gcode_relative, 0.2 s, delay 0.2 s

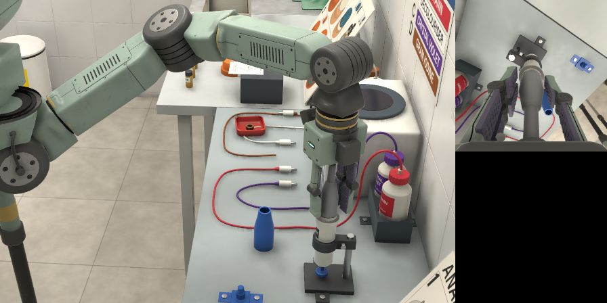R 794 -47 174, 1 0 -100, -82 -58 0, 38. Base. Camera 769 -941 824, -13 84 -53, 99 16 0

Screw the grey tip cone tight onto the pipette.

G91 G1 X0.0 Y0.0 Z0.0 A0.0 B0.0 C0.0 S14.0
